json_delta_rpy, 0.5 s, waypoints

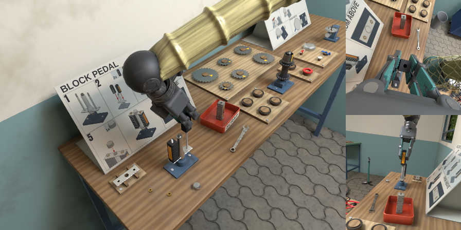R 715 -209 185, -20 -46 -86, -92 40 0, 22. Camera 525 294 667, 31 -68 -66, -93 -37 -6

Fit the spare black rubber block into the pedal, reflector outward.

{"arm": {"position": {"x": 0.0, "y": 0.0, "z": -18.0}, "rotation": {"roll": 0.1, "pitch": 0.0, "yaw": 0.0}, "grip": 0.11}}
